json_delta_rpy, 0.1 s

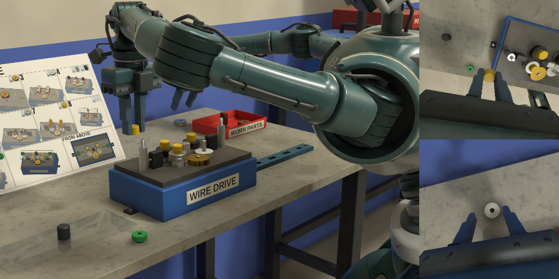R 648 -506 70, 42 -19 -89, -44 -90 -1, 53. L 489 170 194, 0 0 -100, -44 -90 0, 21. Base. Camera -4 1191 514, 30 -91 -29, -95 -31 0

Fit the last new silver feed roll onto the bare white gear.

{"right": {"position": {"x": 2.6, "y": -2.5, "z": -11.9}}, "left": {"grip": 0.08}}
